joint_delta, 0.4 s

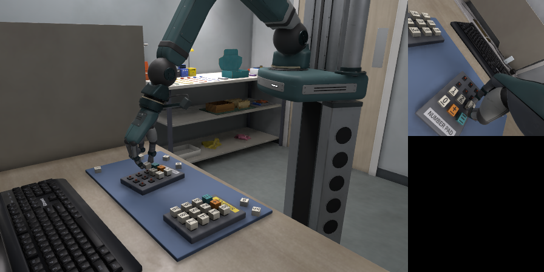R joints -24 49 99 7 -12, 574 240 56, -13 -19 -97, 81 55 -22, 4, tips 16 33 124, 15 61 126, 7 44 67. Torso joints 638. Camera 586 1008 365, -21 -93 -30, -98 22 0

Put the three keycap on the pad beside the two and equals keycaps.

R501512501482502496t501506498i501493498m500500501
